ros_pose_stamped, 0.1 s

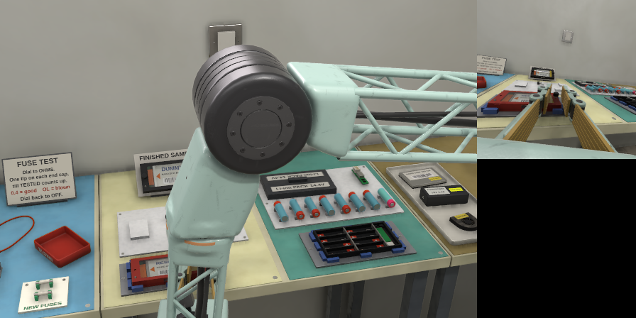R 247 -716 39, -85 -53 -1, -53 85 0, 29. Base. Camera 994 -158 768, -75 -47 -48, -53 85 -1
pose: {position: {x: 0.2467, y: -0.7163, z: 0.0389}, orientation: {x: 0.195, y: -0.683, z: 0.195, w: 0.676}}
gripper: {position: 0.0288}
base: {forward: 0.0000, left: 0.0000, turn_left: 0.000}

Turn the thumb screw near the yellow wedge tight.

pose: {position: {x: 0.2469, y: -0.7160, z: 0.0393}, orientation: {x: 0.195, y: -0.684, z: 0.195, w: 0.675}}
gripper: {position: 0.0299}
